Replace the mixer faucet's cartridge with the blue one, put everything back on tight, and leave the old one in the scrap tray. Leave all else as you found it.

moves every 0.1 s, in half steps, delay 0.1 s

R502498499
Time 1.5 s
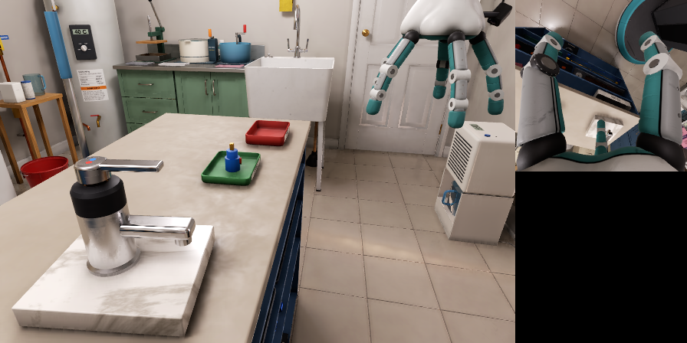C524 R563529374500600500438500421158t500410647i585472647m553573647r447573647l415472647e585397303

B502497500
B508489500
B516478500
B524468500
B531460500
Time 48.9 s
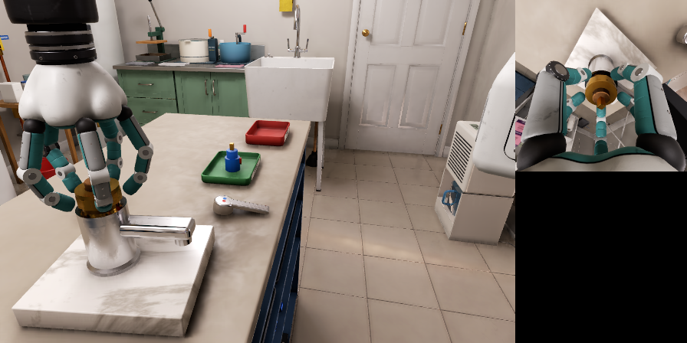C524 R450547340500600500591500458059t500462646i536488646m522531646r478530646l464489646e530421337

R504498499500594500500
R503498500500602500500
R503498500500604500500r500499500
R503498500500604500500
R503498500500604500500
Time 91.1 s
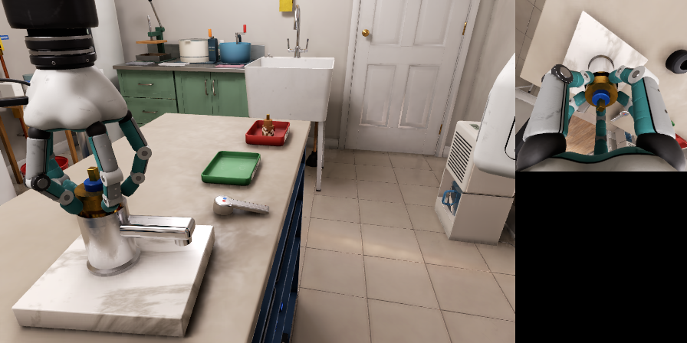C524 R450548340500600500546500589049t500469646i530491646m519527646r480527646l469491646e530421337

R503496500500490500500t500493500i506497500m504505500r497505500l494498500
R503496500500470500500t500494501i506497501m504506501r497505501l494498501
R504496502500446500500i504498501m502503501r499502501l497498501
R503496500500420500500m500500501
R503498500500402500500
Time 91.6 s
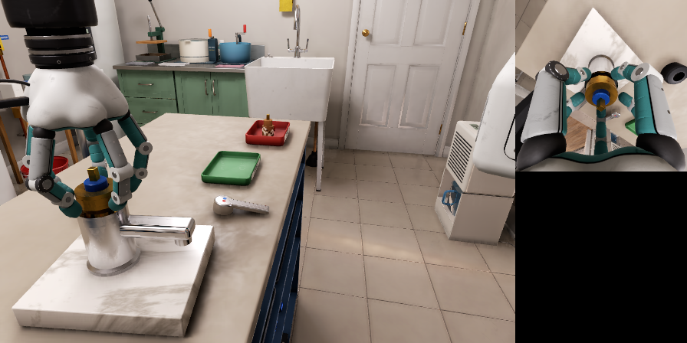C524 R450548340500600500525500597061t500462646i536488647m523532646r477531646l464489646e530421337

R503498500500394500500
R503498500500392500500
R503498500500392500500
R503498500500392500500
R503498500500392500500
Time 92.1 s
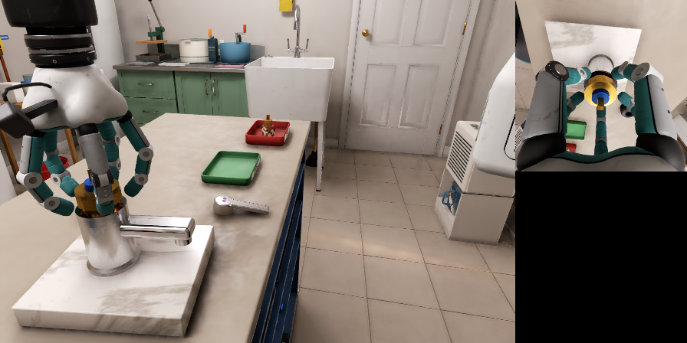C524 R450548340500600500434500575060t500462646i537488647m522531647r478531647l464488647e530421337

R503498500500394500500
R503498500500394500500
R503498500500392500500
R503498500500392500500
R503498500500392500500
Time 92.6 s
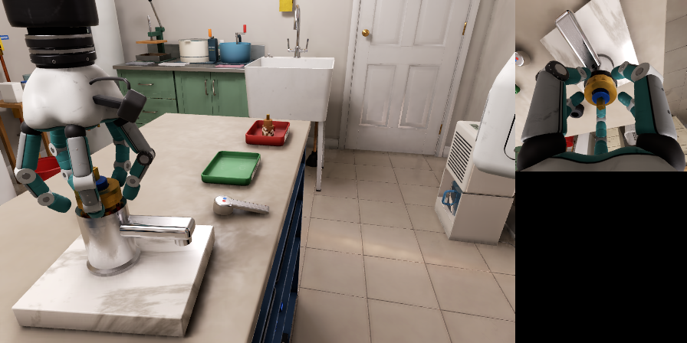C524 R450548340500600500401500485060t500462646i537488647m522531647r478531647l464488647e530421337

R503498500500392500500
R504498499500394500500
R504498499500394500500
R503498500500392500500
R503498500500392500500
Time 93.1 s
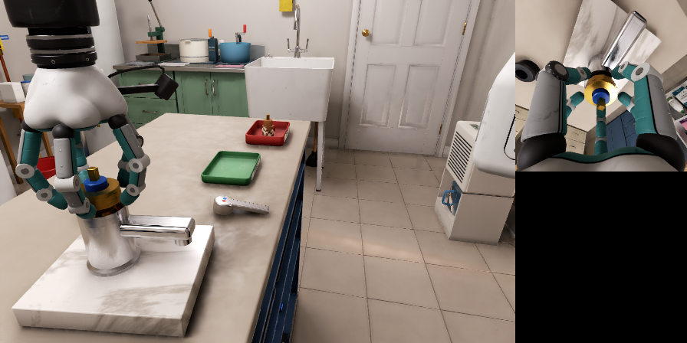C524 R450548340500600500459500409060t500462646i537488647m522531647r478531647l464488647e530421337

R503498500500392500500
R503496500500392500500
R503496500501392502500
R503498500501392502500
R503498500500396500500
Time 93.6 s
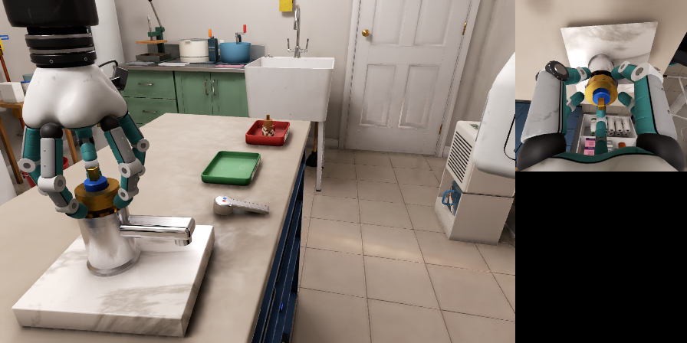C524 R450548340500600500556500417060t500462646i537488647m522531647r478531647l464488647e530421337

R503498500500412500500
R503498500500432500500
R503498500500460500500
hold
hold
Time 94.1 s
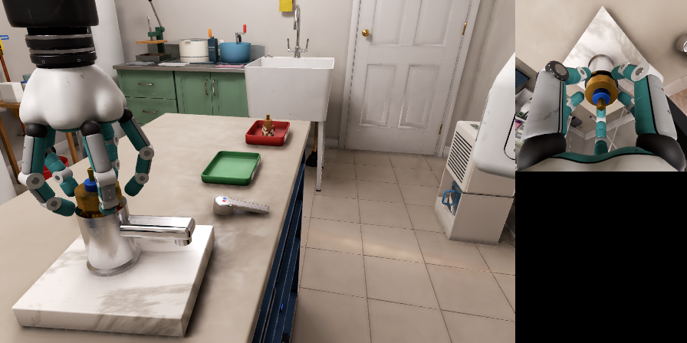C524 R450548340500600500596500474060t500462646i537488647m522531647r478531647l464488647e530421337

hold
Rt500502500i496501500m498497500r502497500l503501500
Rt500504500i495502500m497496500r503496500l505502500
Ri495502500r503496500l505502500
Rt500504500i495502500m497496500r503496500l505502500
Rt500504500i495502500m497496500r503496500l505502500
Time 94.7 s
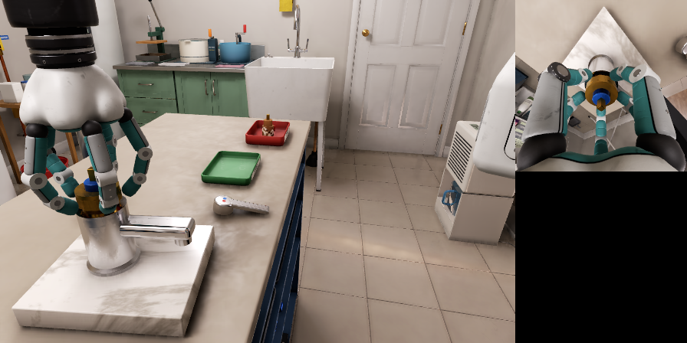C524 R450548340500600500597500474053t500465646i533490647m520528647r480528647l467489647e530421337

Rt500504501i495501500m497496500r503496500l505502500
R503498500500504500500t500504501i499500500m501500500r500500499l501500500
R503498500500510500500t500504499i492503497m495493497r505493497l508503497
R503498500500530500500t500514493i478508489m486482489r514481489l522507489
R503498500500556500500t500522487i466511479m479472480r521471480l533510479
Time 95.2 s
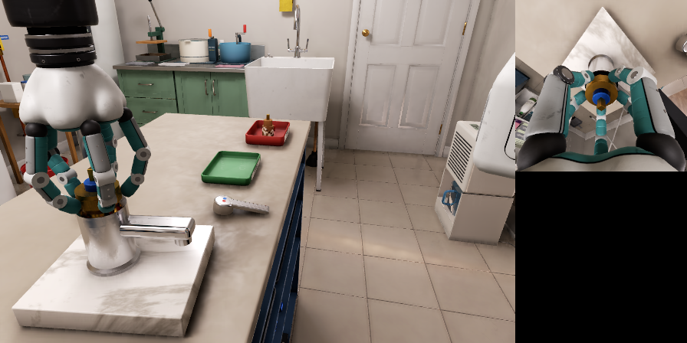C524 R450548340500600500596500471048t500469647i530490647m519526647r481526647l470491647e530421337

R503498500500580500500t500525486i464512476m477470477r522469477l536511477
R503498500500598500500t500524487i465512477m478471478
R503496500501606502500r521470478
R503496500501608502500
R503496500500608500500
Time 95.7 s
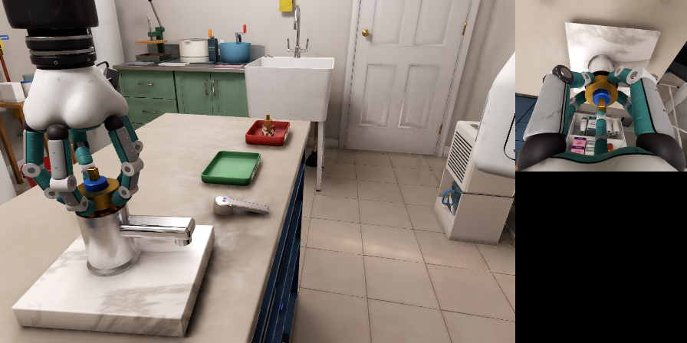C524 R450548340500600500550500413044t500470646i529491646m518525646r482524646l472491646e530421337

R503496500500608500500
R502496499500608500500
R502496499501608502500
R502496499501608502500
R502498499500608500500
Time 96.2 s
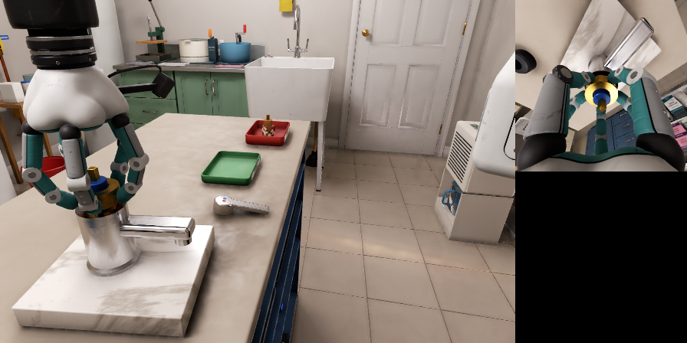C524 R450548340500600500453500412044t500470646i529491646m518524646r482524646l472491646e530421337

R502498499500608500500
R502498499500608500500
R502498499500608500500
R502498499500608500500
R502498499501608502500
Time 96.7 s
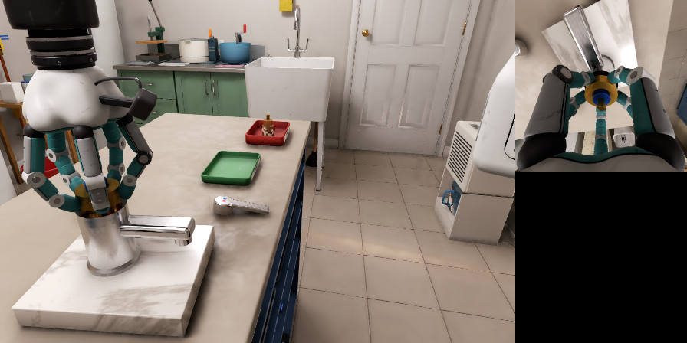C524 R450548340500600500400500492044t500470646i529491646m518524646r482524646l472491646e530421337

R502498499501608502500
R502498499498608501500
R501498502498608501500
R501498502500608500500
R502498499500606500500
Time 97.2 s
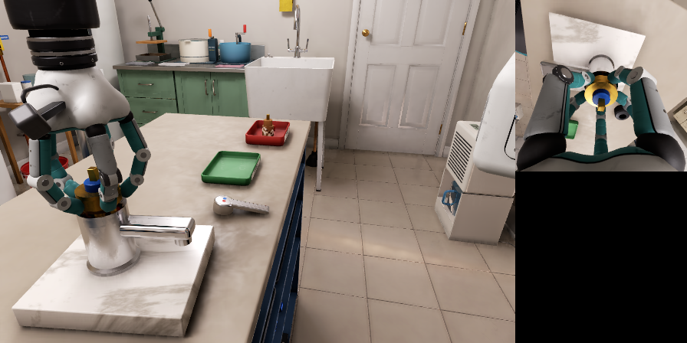C524 R450548340500600500440500580044t500470646i529491646m517525646r482524646l472491646e530421337

R502498499500606500500
R503498500500606503500
R503498500500590503500
R503498500500570500500
R501498502500540500500
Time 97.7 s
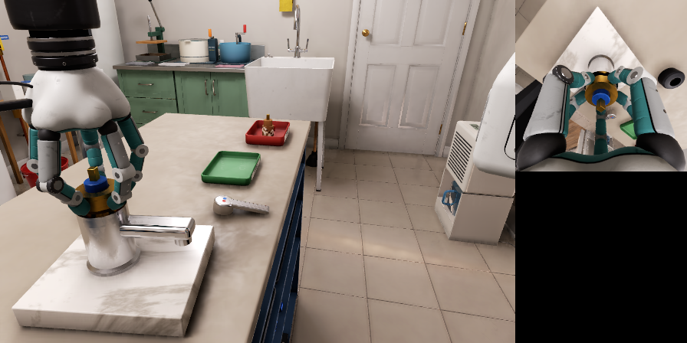C524 R450548340500600500530500595044t500470646i529491646m517525646r482524646l472491646e530421337

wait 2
Rt500519491i473509486m484477486r518477485l527509485
Rt500507497i490503496m494492496r507492496l510503496
Rt500499500i500500501m500500501r500500501l500500501
Ri501500500m500501500r500501500l499500500
R503498500
R503498500500498500500t500500499i501500499m501500499r500500499l500500499
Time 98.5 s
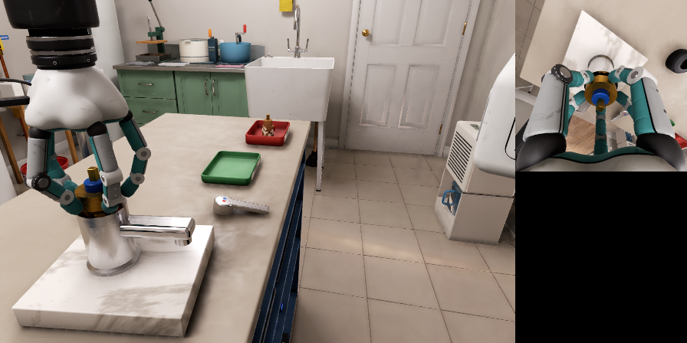C524 R450548340500600500546500589048t500468646i530490647m518526647r480526647l469490647e530421337

R503498500500496500500t500498499i502499499m502502499r499502499l499499499
R503498500500490500500t500494500i506498500m504504500r497505500l494498500
R503496500500470500500t500493500m504504500r496506499l493498499
R503496500500446500500t500496501r498504500l495499500
R503498500500420500500l498500500
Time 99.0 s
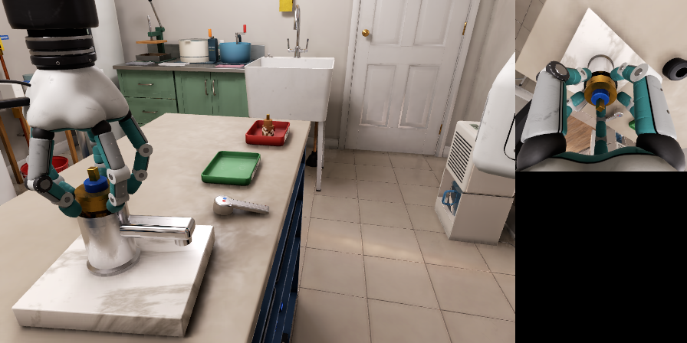C524 R450548340500600500531500595059t500462646i535489646m522530646r477531646l464488646e530421337

R504498499500402500500
R504498499500394500500
R502498499500392500500
R503498500500392500500
R503498500500392500500
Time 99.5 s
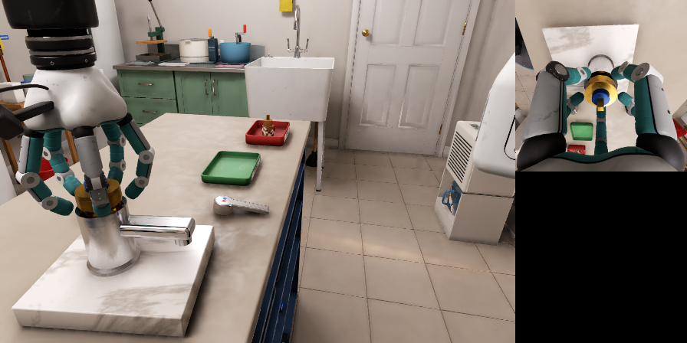C524 R450548340500600501443500582061t500462646i536488647m523531646r477532646l463488646e530421337

R503496500500392500500
R503498500500392500500
R503498500500392500500
R503498500500394500500
R503498500500394500500
